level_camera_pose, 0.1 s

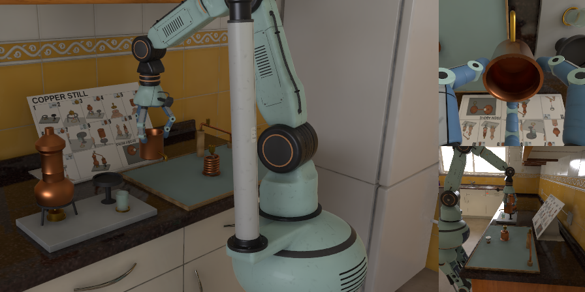R -188 435 1417, 1 100 1, -98 1 -22, 65, tips 0 -41 146, 37 22 146, -33 20 146. Base. Camera 630, 1 31 95, 100 -3 0
R453609604501600501402501478065t500500500i500500500m500500500 B500500500

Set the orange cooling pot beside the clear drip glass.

R443610596500600500403500475051t500517496i477486493m521490494
